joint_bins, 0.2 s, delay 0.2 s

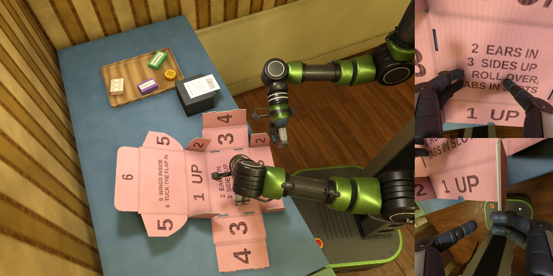R joints 6 -11 101 68 -97 90, 375 -83 46, -5 47 -88, -1 -88 -47, 20, tips 0 -19 129, 12 18 130, -12 18 131. L joints -14 11 82 39 -82 104, 523 38 19, 0 0 -100, 2 -100 0, 70, tips 0 43 145, 12 -45 146, -12 -44 146. Torso joints 639. Base. Camera 624 395 921, -2 -52 -86, -100 8 -3

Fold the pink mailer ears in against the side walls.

125 132 131 126 128 135 40 128 128 128 128 128 128 128 128 128 128 128 128 128 128 128 151 128 128 128 128 128 128 128 128 128 128 128 128 128
